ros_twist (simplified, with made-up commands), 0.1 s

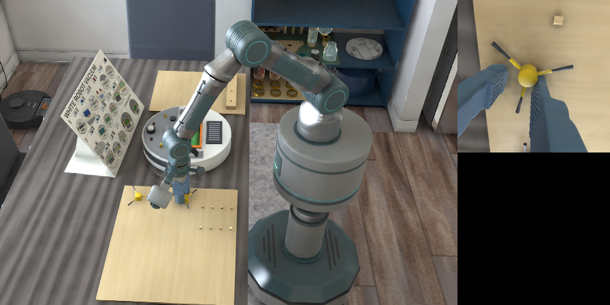R 499 260 779, 0 2 -100, 25 97 2, 34. Base. Camera 337 1475 2103, 0 -74 -67, -100 -2 2

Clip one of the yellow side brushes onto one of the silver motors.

twist: {linear: {x: 0.000, y: 0.000, z: 0.000}, angular: {x: 0.00, y: 0.00, z: 0.00}}
gripper: {position: 0.000}
cmd_vel: {linear: {x: 0.000, y: 0.000}, angular: {z: 0.00}}
